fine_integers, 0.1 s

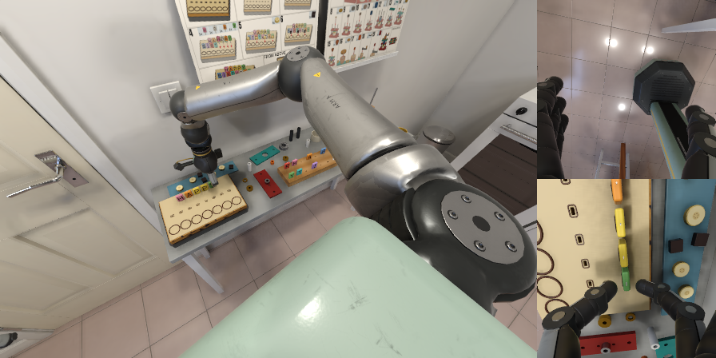R 611 -157 92, 6 0 -100, 99 -12 6, 19, tips 0 -19 145, 23 101 130, 0 18 146, -23 101 130. L 369 366 260, 0 0 -100, 0 -100 0, 126, tips 0 76 145, 23 -74 147, 0 -74 147, -23 -74 147. Base. Head -37 51. Camera 116 -44 660, 50 -39 -77, -61 -80 0
61085,-15732,9216,23194,20559,636,1935,0,-1933,14499,2303,10122,13013,0,1773,14619,-2303,10122,13013,36859,36615,26015,31393,3,-38,12610,0,7574,14486,2303,-7410,14652,0,-7410,14652,-2303,-7410,14652,0,0,0,-6508,8828

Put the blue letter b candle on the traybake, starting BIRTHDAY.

59917,-20432,10852,23205,20570,608,1996,0,-1995,14485,2303,10280,12904,0,1817,14588,-2303,10279,12904,36830,36615,26025,31407,3,-14,12610,0,7574,14486,2303,-7410,14652,0,-7410,14652,-2303,-7410,14652,-10,3,1,-6504,8828
